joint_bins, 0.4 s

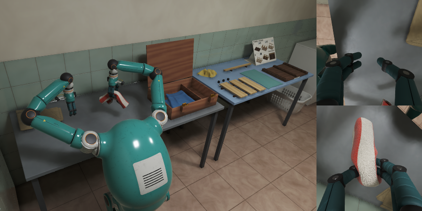R joints 159 60 -86 96 126 -101 -54, 449 -83 238, 1 -1 -100, -59 81 -2, 17, tips 0 -20 145, 12 14 146, -12 14 146. L joints 155 86 -84 111 -55 107 63, 414 232 218, -1 1 -100, 100 0 -1, 36, tips 0 27 145, 12 -26 147, -12 -26 146. Torso joints 294. Base. Camera -911 523 1153, 67 -49 -55, -55 -83 8

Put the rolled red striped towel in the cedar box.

133 138 124 132 131 125 168 4 128 128 128 128 128 128 128 128 128 128 128 128 128 128 128 128 72 128 128 128 128 128 128 128 128 128 128 128 128 128
